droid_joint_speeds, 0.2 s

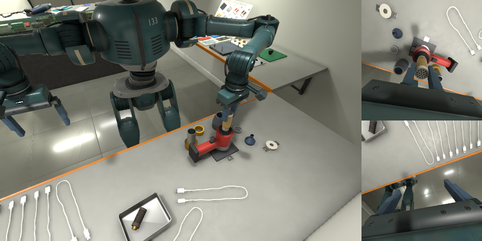R joints 124 83 -111 126 -79 98 -137, 332 -347 268, 0 0 -100, 0 -100 0, 110. L joints 91 54 -92 110 -90 89 -109, 432 233 194, -1 1 -100, 26 -97 -1, 29. Torso joints 429. Base. Camera 824 -105 642, -67 26 -69, 37 93 -1

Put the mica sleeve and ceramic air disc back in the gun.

[0.00, 0.00, 0.00, 0.00, 0.00, 0.00, 0.00, 0.00, -0.12, -0.01, -0.06, -0.01, -0.12, -0.12, 0.00, 0.78, 0.000, 0.000, 0.000, 0.00]
